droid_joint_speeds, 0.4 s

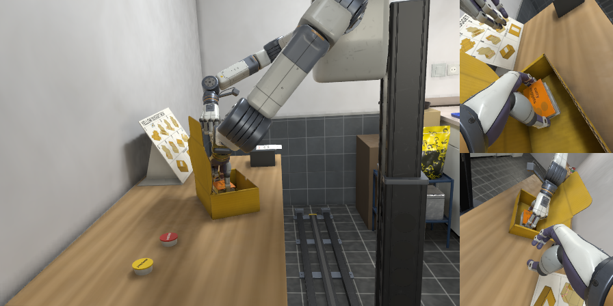R joints 70 51 -95 79 -58 60 92, 517 -244 976, 0 0 -100, -17 99 0, 34, tips 15 23 124, 24 72 125, 6 71 125, -10 40 66, -21 39 59. L joints 40 22 -82 88 35 -41 14, 446 -48 849, 0 0 -100, -52 86 0, 83, tips 15 2 125, 24 -96 126, 6 -95 125, -10 -42 56, -22 -42 51. Torso joints 875. Base. Camera 109 1154 1275, 24 -94 -24, -97 -23 -7

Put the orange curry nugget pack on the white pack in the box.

[0.00, 0.00, 0.00, 0.00, 0.00, 0.00, 0.00, 0.64, 0.000, 0.000, 0.000, 0.000, 0.000, 0.000, 0.000, 0.000, 0.000, 0.000, 0.000, 0.000, 0.000, 0.000, 0.000, 0.00, 0.00, 0.00, 0.00, 0.00, 0.00, 0.00, 0.00, 0.000, 0.037, -0.007, 0.000, -0.027, -0.004, 0.000, -0.036, 0.000, 0.001, 0.003, 0.005, 0.000, 0.000, 0.000, 0.000, 0.000, 0.000, 0.000]
